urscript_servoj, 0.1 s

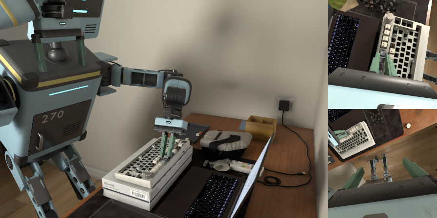R joints 157 32 -78 95 -53 115 -105, 400 -149 1216, 1 0 -100, 0 -100 0, 110. L joints 111 41 -82 100 -88 64 -25, 555 105 879, 13 -49 -86, -98 -18 -5, 16. Torso joints 360. Base. Camera 1073 -561 1319, -59 75 -31, 79 61 -2
servoj([2.7449, 0.5591, -1.3596, 1.6571, -0.9253, 2.0146, -1.8321]) # right
rq_move(0) # right
servoj([1.9313, 0.7234, -1.4370, 1.7426, -1.5297, 1.1093, -0.4329]) # left
rq_move(218) # left
set_torso([0.360])
set_base([0.000, 0.000, 0.0000])

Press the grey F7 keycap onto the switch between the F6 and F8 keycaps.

servoj([1.9192, 0.7234, -1.4412, 1.7410, -1.5390, 1.0986, -0.4364]) # left
rq_move(220) # left
set_base([0.000, 0.000, -0.0003])
